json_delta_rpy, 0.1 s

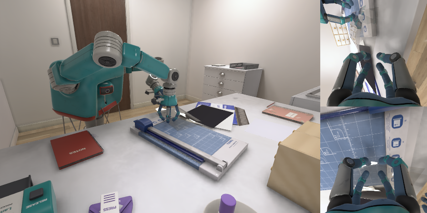R 532 -147 47, 0 0 -100, -8 100 0, 35, tips 0 -24 123, 24 0 123, 0 24 123, -24 0 123. L 481 60 56, 61 -59 -53, -76 -25 -59, 22, tips 0 18 123, 17 0 123, 0 -18 123, -18 0 123. Camera 656 -879 376, -21 92 -34, 97 23 1

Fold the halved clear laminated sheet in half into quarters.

{"right": {"position": {"x": 0.0, "y": 0.4, "z": 8.3}}, "left": {"grip": 0.17}}
